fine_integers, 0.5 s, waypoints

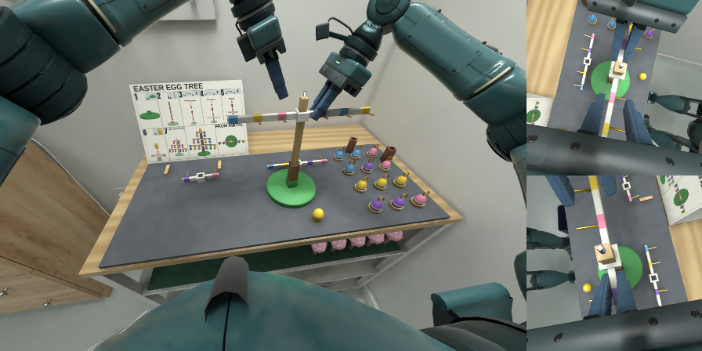R 504 -196 1148, 0 46 -89, 100 1 1, 9. L 502 -105 1209, 1 -38 -92, -100 -1 -1, 28. Base. Camera 110 -12 1340, 71 -10 -70, -14 -99 0
50391,-19626,114822,-19417,-19707,-4800,899,50198,-10482,120864,20118,-20041,4082,2811,0,0,0

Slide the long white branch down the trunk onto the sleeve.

50361,-19711,106882,-19394,-19688,-4838,0,50192,-10492,120860,20120,-20042,4080,2811,-4,-9,-3
